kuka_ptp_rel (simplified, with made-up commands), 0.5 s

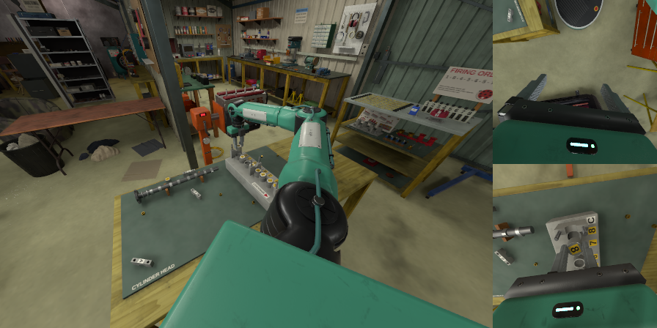R joints 102 88 -108 71 -88 84 13, 454 -780 173, 0 -1 -100, -51 -86 1, 29. L joints 160 55 -116 110 -43 109 -92, 378 296 574, -1 0 -100, -57 82 1, 110. Torso joints 720. Base. Head -66 38. Camera 89 -80 663, 32 -71 -62, -91 -41 0

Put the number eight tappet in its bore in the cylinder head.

R: PTP_REL {A1 -1.21, A2 -0.16, A3 -0.52, A4 -0.02, A5 0.56, A6 -1.63, A7 0.08}
R: GRIP(0.0)
